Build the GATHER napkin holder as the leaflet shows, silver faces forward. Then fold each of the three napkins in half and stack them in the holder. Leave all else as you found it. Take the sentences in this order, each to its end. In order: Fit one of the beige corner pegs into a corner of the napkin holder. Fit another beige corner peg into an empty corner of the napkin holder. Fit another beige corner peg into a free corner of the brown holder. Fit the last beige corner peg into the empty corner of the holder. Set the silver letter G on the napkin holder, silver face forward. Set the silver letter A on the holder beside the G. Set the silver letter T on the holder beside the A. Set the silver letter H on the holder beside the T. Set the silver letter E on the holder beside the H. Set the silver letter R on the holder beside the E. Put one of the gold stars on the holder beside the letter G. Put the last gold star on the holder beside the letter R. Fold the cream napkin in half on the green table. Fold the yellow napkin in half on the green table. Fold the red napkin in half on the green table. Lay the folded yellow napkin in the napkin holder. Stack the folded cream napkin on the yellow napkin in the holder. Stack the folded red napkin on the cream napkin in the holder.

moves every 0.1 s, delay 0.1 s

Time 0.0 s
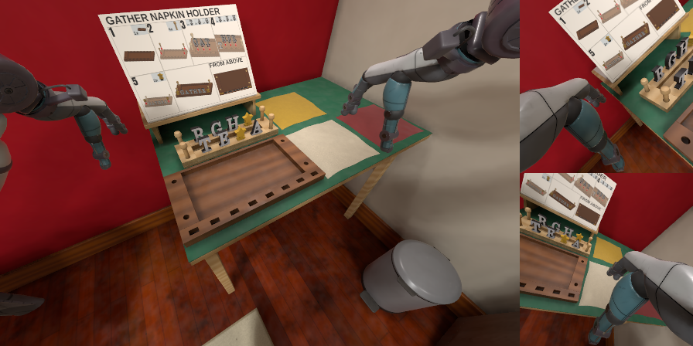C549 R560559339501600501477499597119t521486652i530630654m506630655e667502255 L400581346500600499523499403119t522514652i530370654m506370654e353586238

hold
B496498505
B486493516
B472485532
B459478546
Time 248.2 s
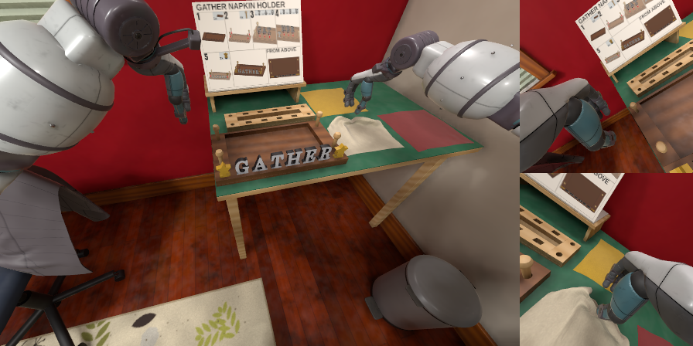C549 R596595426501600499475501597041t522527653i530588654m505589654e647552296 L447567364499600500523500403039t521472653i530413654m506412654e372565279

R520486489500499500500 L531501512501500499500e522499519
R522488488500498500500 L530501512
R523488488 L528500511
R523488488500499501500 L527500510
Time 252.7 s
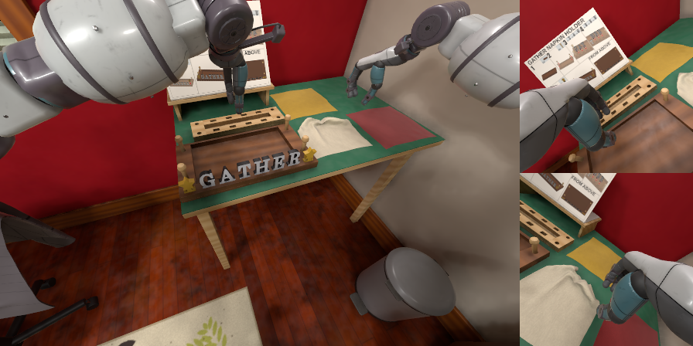C548 R590578412500600501458499591041t521528653i530588654m505589654e653547291 L483567378500600501523501403040t521473653i530412654m506412654e389537298

R453499497500495500500e486503517 B510486478
R453499496500495500500 B510486477
R454500496500495500500 B511486477
R454501495500496500500 B511486477
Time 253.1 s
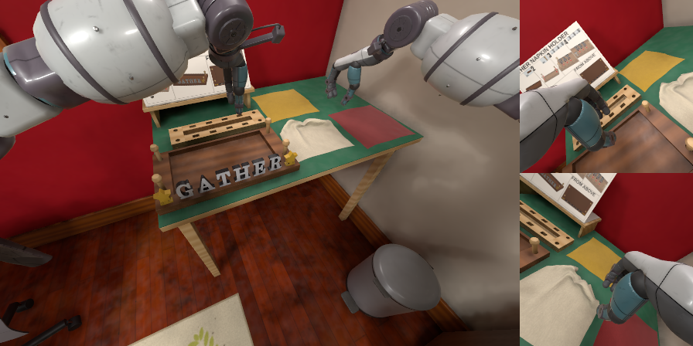C548 R569578411500600501451499587041t521528653i530588654m505589654e645549298 L483568378500600501523501403040t521473653i530412654m506412654e387537296

R455500495500496500500 B510486478
R456500494500496501500e484503516 B510487479
R457499493500495501500 B510488479
R459499492500496500500 B509488480
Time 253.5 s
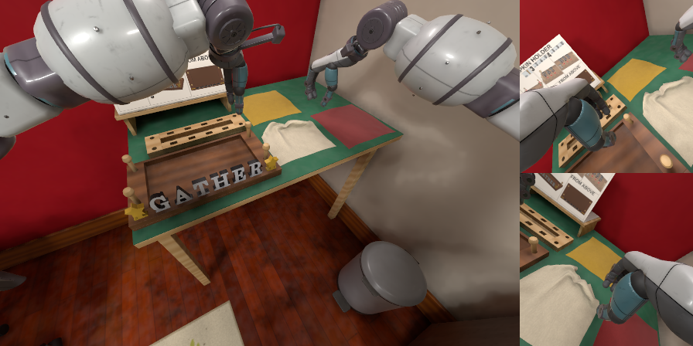C549 R553578409500600501447499585041t521528653i530588654m505589654e640552305 L483568378500600501523501403040t521473653i530412654m506412654e389537298

R462501493500496500500 B508489481
R466500493500497500500 B508489483
R469499493500497500500 B508490484
R471500493500497500500e487500511 B507491486
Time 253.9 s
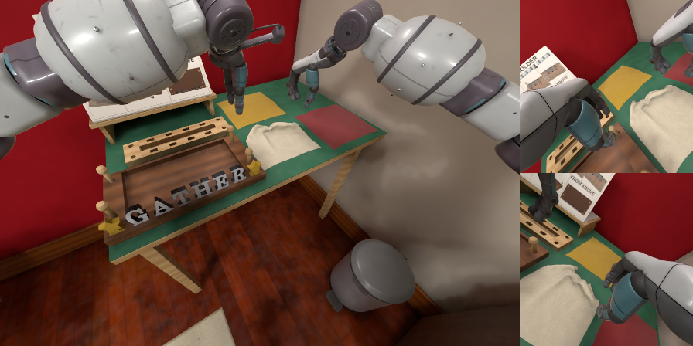C549 R535578406500600501442499582041t521528653i530588654m505589654e632554311 L483568378500600501523501403040t521473653i530412654m506412654e388537296

R475501494500497500500 B506493487
R479499495500498500500 B505494489
R483499495500498500500 B504495491
R487500496 B503496494
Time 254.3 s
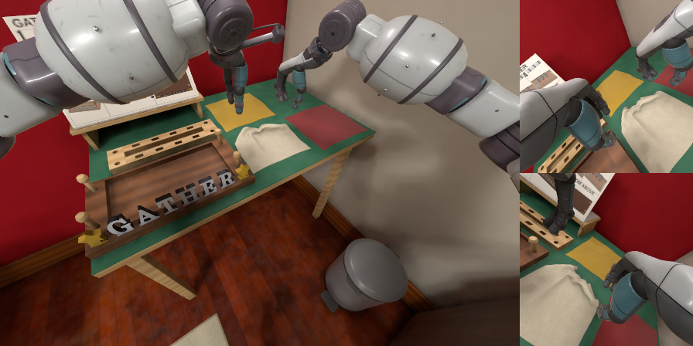C549 R526578404500600501439499580041t521528653i530588654m505589654e628554315 L483568378500600501523501403040t521473653i530412654m506412654e389537298

R492501498 B502497496
R496500499
hold
hold
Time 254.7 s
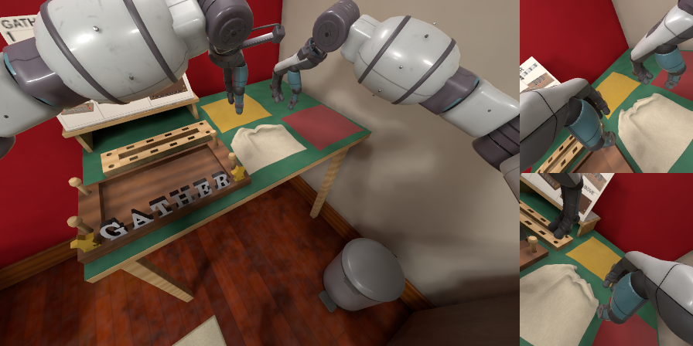C549 R522578403500600501439499579041t521528653i530588654m505589654e626554316 L483568378500600501523501403040t521473653i530412654m506412654e389537298

R500503500 L500504500
R500506500 L500509500
R500510500 L500513501500499500500
R500511500 L499515501
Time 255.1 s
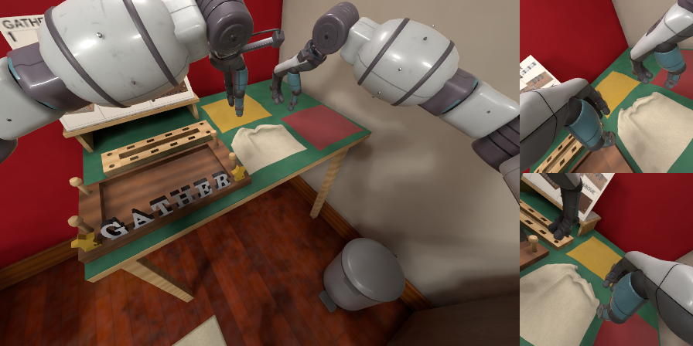C549 R522579403500600501439499579041t521528653i530588654m505589654e626555316 L483570378500600501523501403040t521473653i530412654m506412654e389538298

R500513500 L500518501500499500500
R500514500 L500520501500499500500
R500516500 L500522501500498500500e501509500
R500517500 L499524501e500510499
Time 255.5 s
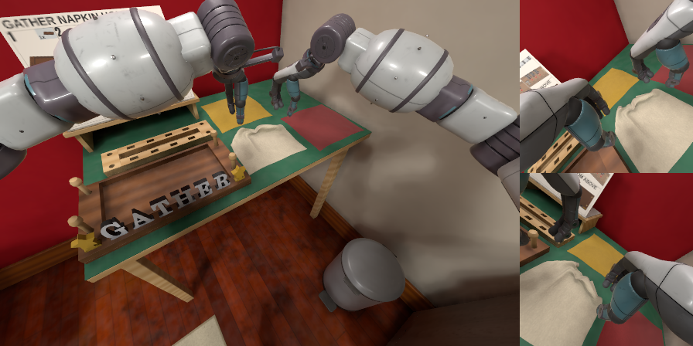C549 R522585403500600501439499579041t521528653i530588654m505589654e627557315 L483577378500600501524501403040t521473653i530412654m506412654e389542297

R500518500 L499526501500499500500e499512498
R500518500 L499526501500498500500e501513499
R500519500 L500527501e501513499
R500518500 L500527501500499500500e501514499
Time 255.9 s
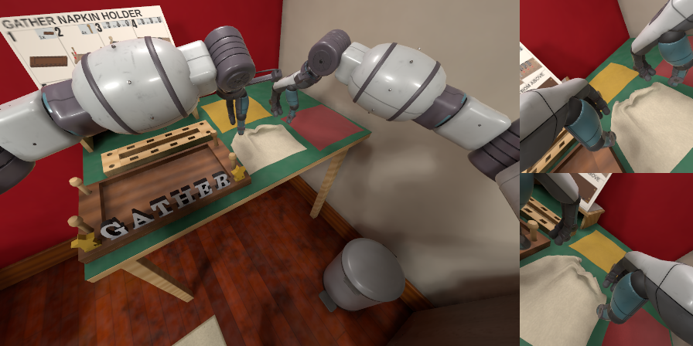C548 R522592403500600501439499579041t521528653i530588654m505589654e627560314 L483588379500600501527501404040t521473653i530412654m506412654e389546297

R500518500 L500526501500499500500e502514499
R500518500 L499525501500498500500e501513498
R500517500 L500523500e501512498
R500515500 L500522500500499499500e500511498
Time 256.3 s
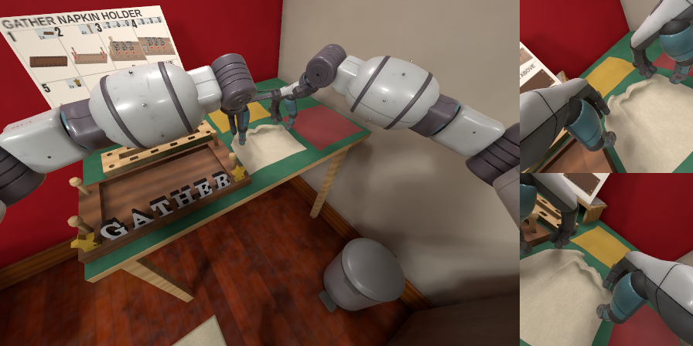C549 R522599403500600501439499579041t521528653i530588654m505589654e627563313 L483598379500600500529500404040t521473653i530412654m506412654e389552296

R500514499 L500519500500499499500
R500512500 L499517500500499500500
R500510500 L500513500
R500507500 L501510500500499500500
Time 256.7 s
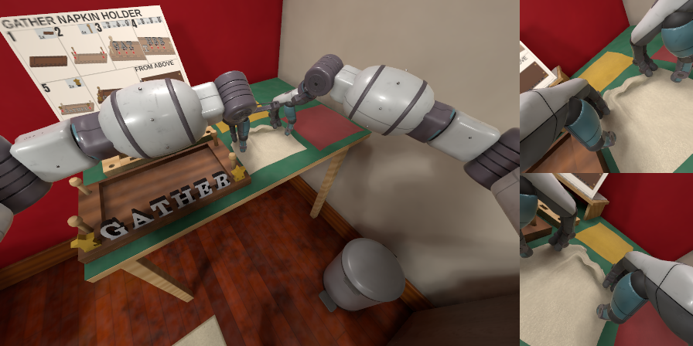C549 R522605403500600501439499579041t521528653i530588654m505589654e627565312 L483606379500600500530500405040t521473653i530412654m506412654e389556295

L500506500
hold
hold
hold
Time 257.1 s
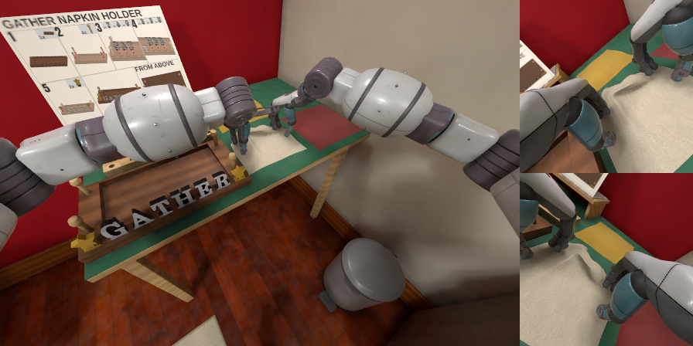C548 R522606403500600501438499579040t521528653i530588654m505588654e627566312 L483608379500600500531500405040t521473653i530412654m506412654e390558295

Rm501500501
R500503500i500501501 L500502500
L500503500
R500504500 L500504500
L500503501
R500504500 L500504501
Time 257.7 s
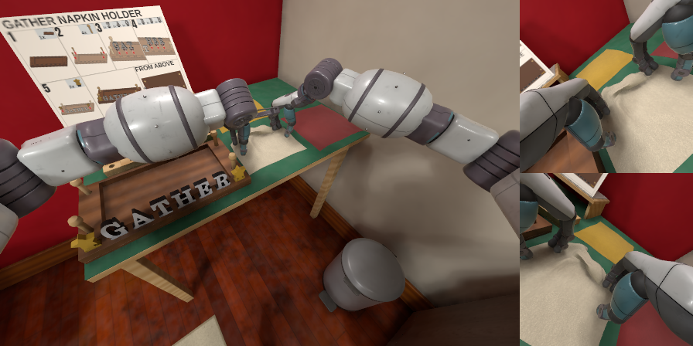C548 R522607403500600501439499579040t521528653i530589655m506587654e627566312 L483610379500600500531500405040t521473653i530412654m506412654e390559295

Ri499499499 L500505500
R500503501
R500503501 Lm500499500
Lt500499500
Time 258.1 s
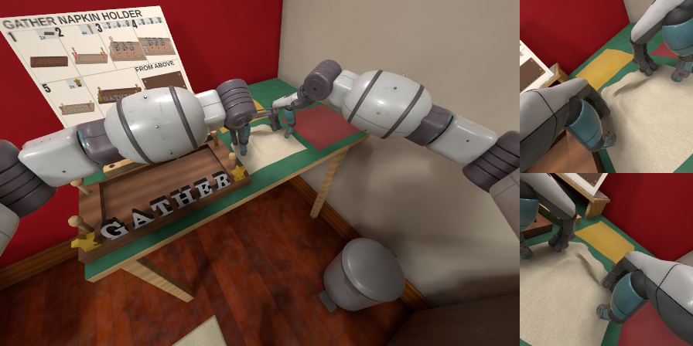C548 R522608403500600501438499579040t521528653i529588654m506588655e627566312 L483610379500600500531500405041t521473653i530412654m506412654e390559295

Ri501500500m499500499 Lt500499500
Lt500499501
Lt500498500i500501500
Lt501494500i500504500m500502500
Lt501494499i500505499m500503500
R500503501 Lt501495499i500503499
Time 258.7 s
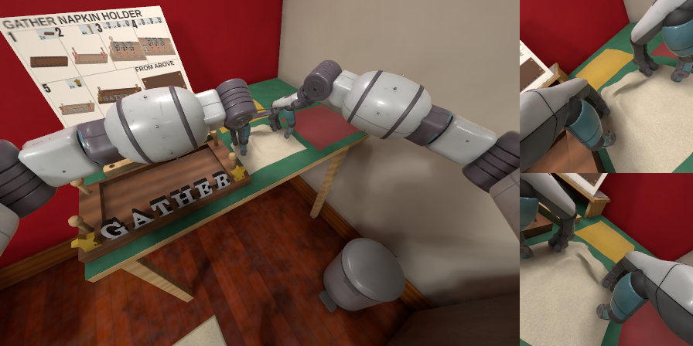C548 R522608403500600501439499579040t522528653i530588654m505588654e627566312 L483610379501600500531500405039t521472653i530413655m506412654e390559295

L500504501500500500500i500501500
R500504501 Lt500498500i500499501
R500505501 L500504501m500501500
Ri500500501 L500505500t500504501i500495501m500497501
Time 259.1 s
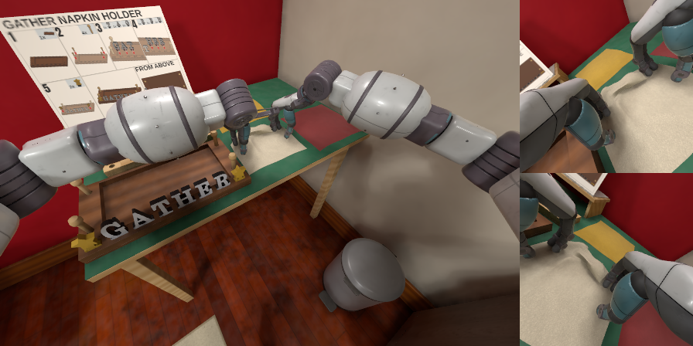C548 R522608403500600501439499579040t522527653i530588654m505588654e627567312 L483610379501600500531500405033t522468653i530416654m506414654e390559295

Lt500505501i500494501
R500501501 L500501501t499506501i501493501m500497501
Ri499500500 Lt499507501m500497501
Li500495500
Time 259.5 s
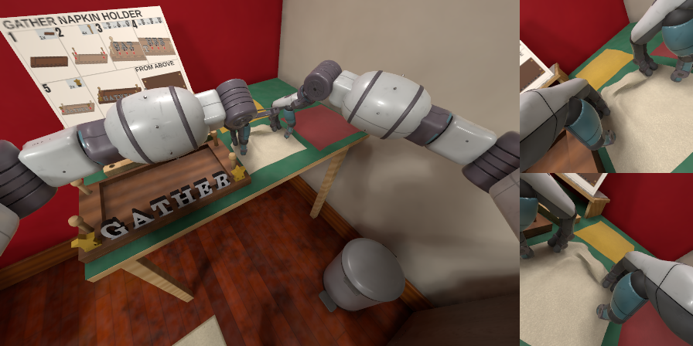C548 R522608403499600501439499579040t522527653i530588655m505588654e627567312 L483609379501600500531500405039t521472653i530412655m506412655e390559295

Ri500501500 Lm500498500
Ri500501500
Ri500501500 Lt500502500i500500499
Li500502500
R500502500i500501500 Li500503500
R500503500 L500503500
